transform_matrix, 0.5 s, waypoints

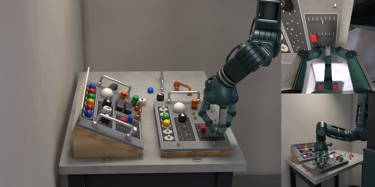R 156 272 917, 0 -1 -100, -99 10 0, 11, tips 0 -15 151, 12 7 152, -11 6 151. Base. Camera -84 1463 1546, 34 -85 -40, -93 -38 1
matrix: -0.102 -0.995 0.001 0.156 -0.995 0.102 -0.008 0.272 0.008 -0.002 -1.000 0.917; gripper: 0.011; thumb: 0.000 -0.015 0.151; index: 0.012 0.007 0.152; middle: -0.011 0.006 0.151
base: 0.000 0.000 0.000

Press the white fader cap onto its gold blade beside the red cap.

matrix: -0.097 -0.995 0.000 0.158 -0.995 0.097 -0.002 0.274 0.002 0.000 -1.000 0.916; gripper: 0.000; thumb: 0.001 -0.008 0.148; index: 0.005 -0.002 0.146; middle: -0.010 0.003 0.150
